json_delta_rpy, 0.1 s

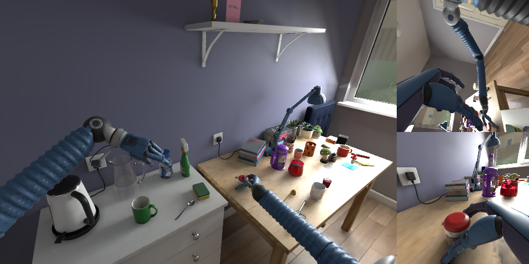R 704 -770 19, 77 7 -63, 21 -97 15, 87, tips 16 -15 141, 23 87 143, 7 89 142, -9 34 62. L 625 -234 403, -1 -61 -79, 85 41 -33, 55, tips 15 8 141, 15 -91 142, 7 -34 80, -9 -31 70. Camera 75 -55 799, 77 -48 -43, -53 -85 0

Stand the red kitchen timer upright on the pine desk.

{"right": {"grip": 0.85, "thumb": {"thumb_x": -0.3, "thumb_y": -2.0, "thumb_z": -1.0}, "ring": {"ring_x": 0.0, "ring_y": -1.1, "ring_z": 2.0}}}
